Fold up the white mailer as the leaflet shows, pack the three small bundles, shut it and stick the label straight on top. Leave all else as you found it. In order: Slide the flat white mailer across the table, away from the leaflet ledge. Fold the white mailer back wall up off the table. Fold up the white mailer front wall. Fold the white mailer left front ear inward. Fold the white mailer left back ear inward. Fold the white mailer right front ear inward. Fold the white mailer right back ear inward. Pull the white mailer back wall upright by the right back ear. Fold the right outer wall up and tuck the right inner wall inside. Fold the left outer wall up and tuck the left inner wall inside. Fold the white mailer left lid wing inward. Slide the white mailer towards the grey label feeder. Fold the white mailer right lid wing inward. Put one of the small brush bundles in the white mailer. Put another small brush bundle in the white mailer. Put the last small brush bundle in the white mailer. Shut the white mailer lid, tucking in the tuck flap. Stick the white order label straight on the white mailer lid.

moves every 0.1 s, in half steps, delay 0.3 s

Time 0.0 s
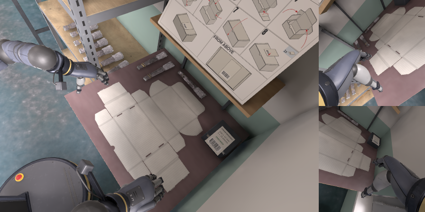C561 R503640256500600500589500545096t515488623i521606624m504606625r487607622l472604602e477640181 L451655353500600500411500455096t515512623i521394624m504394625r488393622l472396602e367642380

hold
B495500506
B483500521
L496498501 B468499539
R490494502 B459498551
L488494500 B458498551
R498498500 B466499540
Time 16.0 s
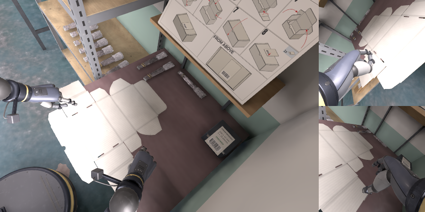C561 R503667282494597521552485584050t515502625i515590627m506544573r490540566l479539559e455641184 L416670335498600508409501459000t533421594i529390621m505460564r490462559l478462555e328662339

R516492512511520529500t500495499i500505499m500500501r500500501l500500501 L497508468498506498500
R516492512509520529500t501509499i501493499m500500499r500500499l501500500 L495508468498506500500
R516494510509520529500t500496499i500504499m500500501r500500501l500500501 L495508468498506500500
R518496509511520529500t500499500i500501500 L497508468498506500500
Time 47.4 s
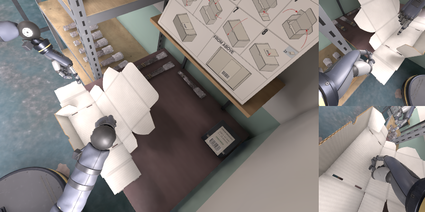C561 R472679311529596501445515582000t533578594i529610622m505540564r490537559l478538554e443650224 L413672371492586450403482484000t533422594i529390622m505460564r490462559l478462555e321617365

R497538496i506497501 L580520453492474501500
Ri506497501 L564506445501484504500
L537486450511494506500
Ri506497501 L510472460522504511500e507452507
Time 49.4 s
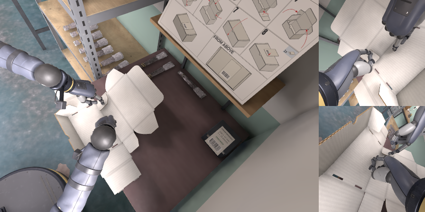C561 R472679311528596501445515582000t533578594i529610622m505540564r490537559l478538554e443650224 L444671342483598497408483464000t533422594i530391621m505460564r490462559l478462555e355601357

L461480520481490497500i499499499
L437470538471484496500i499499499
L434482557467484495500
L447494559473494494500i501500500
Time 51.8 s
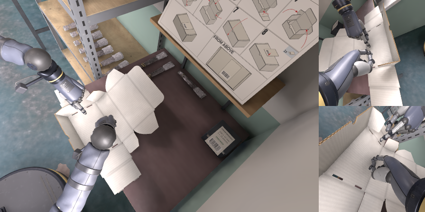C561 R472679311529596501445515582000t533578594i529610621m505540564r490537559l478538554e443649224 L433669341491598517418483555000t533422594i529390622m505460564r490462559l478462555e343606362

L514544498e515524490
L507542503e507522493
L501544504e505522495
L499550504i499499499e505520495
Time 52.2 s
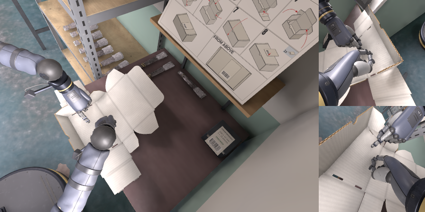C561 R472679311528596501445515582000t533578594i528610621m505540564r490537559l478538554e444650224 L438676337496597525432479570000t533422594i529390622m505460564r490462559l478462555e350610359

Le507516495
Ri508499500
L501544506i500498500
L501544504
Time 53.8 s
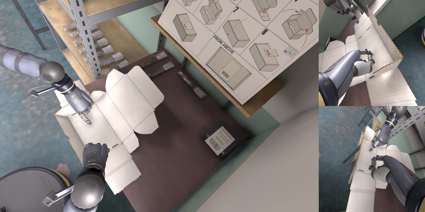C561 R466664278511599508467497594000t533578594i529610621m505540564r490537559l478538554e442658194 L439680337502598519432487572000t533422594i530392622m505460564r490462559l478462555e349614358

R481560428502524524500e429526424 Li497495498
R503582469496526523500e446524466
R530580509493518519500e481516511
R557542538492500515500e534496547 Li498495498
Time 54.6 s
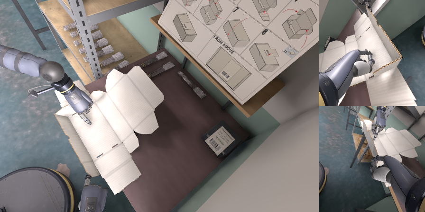C561 R463680254485598510497489599000t533578594i529610622m505540564r490537559l478538554e427668173 L439680337502598519433487573000t533422594i529391622m505460564r490462559l478462555e349615359

R493496584495468507500i500503499
R463510573495468507500i500504498
R452518552495472507500 Li498494497
R460520529497480507500i500504498 Li497494497
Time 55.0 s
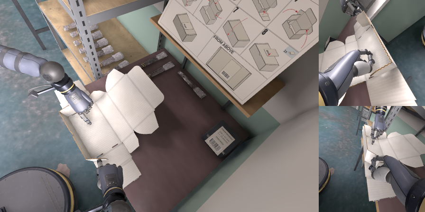C561 R471675271477597502475492596000t533578594i529607623m505540564r490537559l478538554e443658197 L439680337502598519433487573000t533422594i529391622m505460564r490462559l478462555e349615359

R478516512499490504500i501503499
R492512503 Li497494498
Li497493498
Ri501499500
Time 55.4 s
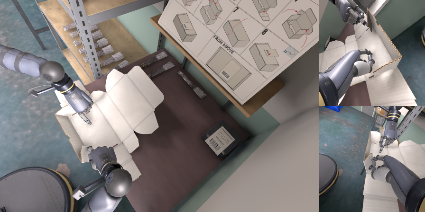C561 R461677280473596494458493590000t533578594i528611621m505540564r490537559l478538554e442658205 L439680337502598519433487573000t533422594i529390620m505460564r490462559l478462555e349615359

hold
Ri501498501 Li497494499
hold
R511508502 Li497495499
R512510502i500498501 Li497494498
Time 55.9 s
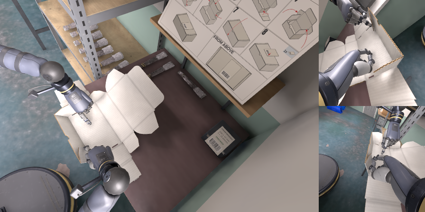C561 R460678281473596494457493590000t533578594i529612620m505540564r490537559l478538554e442659204 L439680337502598519433487573000t533422594i529390621m505460564r490462559l478462555e349615359

R511510502500498500500 Li499497499
Li500503502
Li500508504
Li500510505
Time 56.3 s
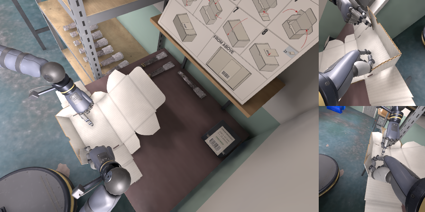C561 R461678280473596494458493590000t533578594i529610621m505540564r490537559l478538554e442659205 L440681337501598519432486572000t533422594i526380618m505460564r490462559l478462555e349615358

R504504501 Li501511505
R523498492500506500500 Li502511505
R562488472501520496500 Li503512505
R583484448503530493500 Li502514506
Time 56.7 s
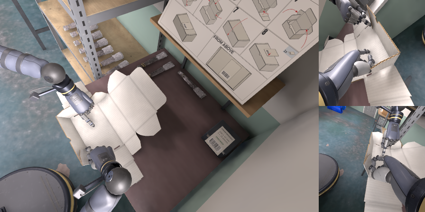C561 R461679280473596494457493590000t533578594i529609622m505540564r490537559l478538554e442658205 L440681336501598520432486572000t533422594i525377616m505460564r490462559l478462555e349615358

R574494428503536493500i500495502 Li502517507
R555504435502536498500i500489505 Li502520508
R538504474499536506500i501488505 Li502521508
R532498513498536512500i500493503 Li503522508
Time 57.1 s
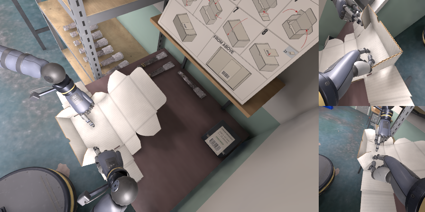C561 R471675276475597500469492595000t533578594i529621616m505540564r490537559l478538554e444657200 L440682337501598520432486572000t533422594i526377615m505460564r490462559l478462555e349615358

R531496530498536514500i500498501 Li503523508
R533496529498536514500 Li503524508
R537498529498536514500i500501500e500500526 Li503525509
R539502530498534514500 Li503526509
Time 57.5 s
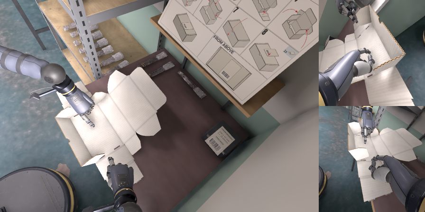C561 R481674270471595509500491600000t533578594i529609622m505540564r490537559l478538554e443658193 L441681336502598520431487572000t533422594i527380616m505460564r490462559l478462555e350615358

R541502532499534516500 Li503527509
R547502531499536516500 Li503528508
R553502528499536516500 Li502529508
R558502523497534519500 Li502531508
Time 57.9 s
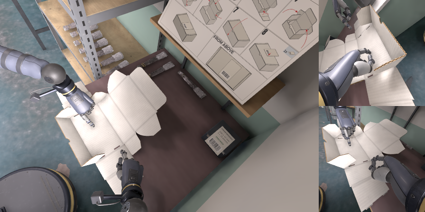C561 R488674276464592516527493596000t533578594i529610622m505540564r490537559l478538554e444657199 L441681336502598520431487571000t533422594i528382618m505460564r490462559l478462555e350615358

R564504518495532519500 Li502532508
R563506514495532519500 Li501533508
R558508507491530522500 Li501534508
R529516506489526522500 Li501535508
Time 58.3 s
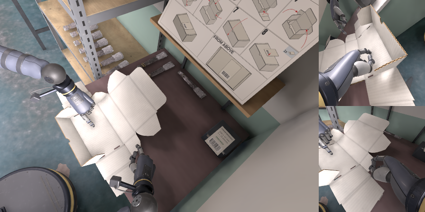C561 R498673281457587525549500587000t533578594i529610622m505540564r490537559l478538554e446654204 L441681336502598519431487571000t533422594i529383618m505460564r490462559l478462555e350615358

R477530510485518519500 Li501533508
R437534514482510513500 Li501534507
R425514514482502503500 Li501535507
R434490508480494491500 Li500536507
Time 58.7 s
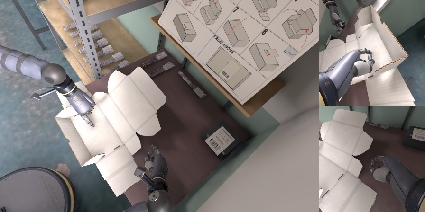C561 R508675283448580530567516573000t532578594i529610622m505540564r490537559l478538554e450648210 L442681335502598519431487571000t533422594i529385619m505460564r490462559l478462555e350615358

R454468501477490481500
R464456502476488475500i500501499
R463456512476486473500
R460464527477484471500i501500500
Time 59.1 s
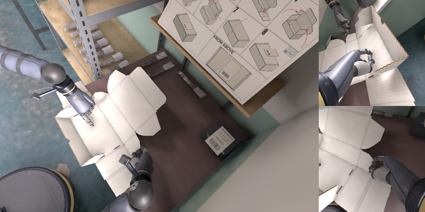C561 R494677284449583520568525569000t532578594i529611622m505540564r490537559l478538554e445654207 L441680335502598519431488571000t533422594i530390621m505460564r490462559l478462555e350615358

R455476546479482471500i501498501 Li499531505
R457496559481482471500i501497501
R466518570483482470500i502497501 Li498529504
R475532571488484476500i503497500 Li498526503
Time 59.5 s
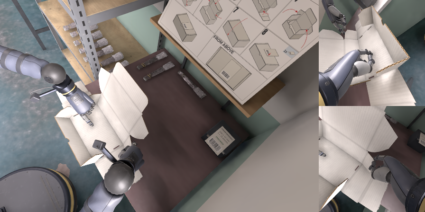C561 R485668286469595499566523572000t532578594i528613620m505540564r490537559l478538554e447652210 L442680335502598519431488571000t533422594i530391622m505460564r490462559l478462555e350615358

R485536557492486485500 Li498521501
R492536538493488493500 Li499513501
Ri507497501 Li500505501
Ri508497502 Li500500501
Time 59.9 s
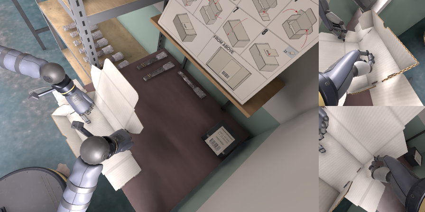C561 R480669296489599488564517575000t532578594i523611621m505540564r490537559l478538554e446650217 L441679335502598519431487572000t533422594i529410625m505460564r490462559l478462555e350614358

Ri509497502 Li500497501
Ri510496502 Li500494501
R495514507i511495502 Li500491501
R499502496i511494503 Li500488501
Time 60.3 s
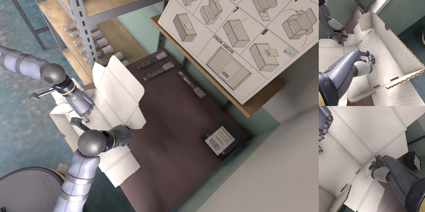C561 R480671299494599486563515576000t533578594i522612620m505540564r490537559l478538554e445651219 L441680335501598520432486572000t533423595i529417625m505460564r490462559l478462555e351614358

R503490481i511493503 Li500486500
R504482461i510493502 Li500484499
R504480451i508496501 Li500482498
R507486454i506496500 L495548509i499482497
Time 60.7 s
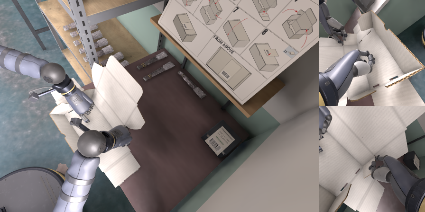C561 R480670298493599486563515576000t533578594i526612621m505540564r490537559l478538554e445650218 L440679335500598520432485572000t533422595i528415625m505460564r490462559l478462555e350614358

R509496470i503497500 L497548507i499480497
R508504489498500502500i500498500 Li498478496
Ri498501500 Li498476495
Ri498502499 Li498474492
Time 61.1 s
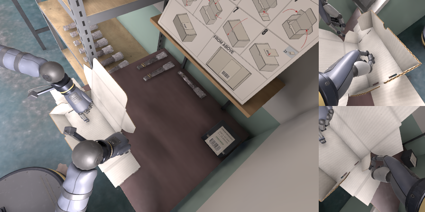C561 R480665289493599485561516578000t533578594i537606622m505540564r490537559l478538554e447651211 L440679336500598520432486572000t533422594i528410625m505460564r490462559l478462555e350614358

Ri498503499 Li498471490
Ri497502499 Li498470489
Ri497501500 Li497469489
R509508507i497501500 Li498472489
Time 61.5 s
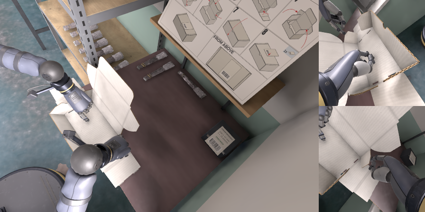C561 R480665287493598484561517577000t533578594i535606622m505540564r490537559l478538554e447651209 L439679337501598520432486572000t533422594i528407626m505460564r490462559l478462555e349614358

Ri498500501 Li500476488
R507506505i497500500 L500536498i502485490
Ri497500500 L498528498i503497498
Ri497501500 Li501503502
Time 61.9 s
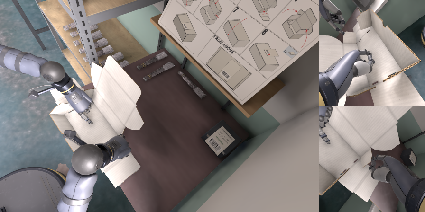C561 R480665287493598484561517577000t533578594i531609621m505540564r490537559l478538554e448651209 L440681337500598520432485572000t533422594i524378616m505460564r490462559l478462555e350615358

Li504508506
Li502510507
R502504502 L498520498507500509500i506512509
R506506499503502506500i501499500 Li504514510
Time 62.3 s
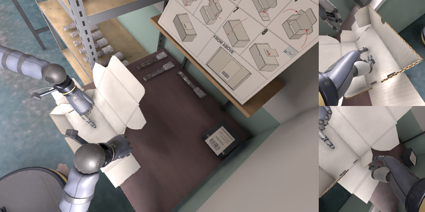C561 R481665288492598484561517577000t533578594i528610621m505540564r490537559l478538554e448651210 L440683337500598521432484572000t533422594i524367608m505460564r490462559l478462555e350615358

R512510496508504515500 Li507516510
R515514496512508524500 Li505514508
R512516500515510530500i501499500 Li508520511
R509518503517510532500i501500500 Li505522511
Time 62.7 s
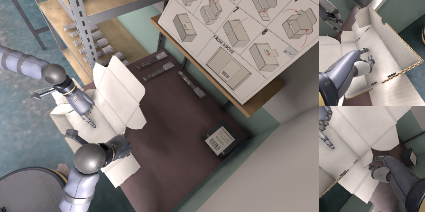C561 R481666288491598485561517577000t533578594i527610621m505540564r490537559l478538554e447651210 L440682337500598521432485571000t533422594i524370610m505460564r490462559l478462555e350615358

R507518503517510532500 Li506524511
R495510505511506520500 Li505526512
R469496509498498498500 Li505527511
R449486522487490480500 Li505528511
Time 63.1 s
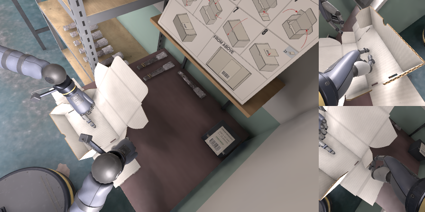C561 R482669287467594499562523575000t533578594i528610621m505540564r490537559l478538554e446653209 L441682336501598521431485571000t533422594i526373613m505460564r490462559l478462555e350615358

R443486539483486472500 Li505530511
R454496554485484472500 Li505531511
R474510565488484474500 Li505530510
R490516562490488477500 Li504531510
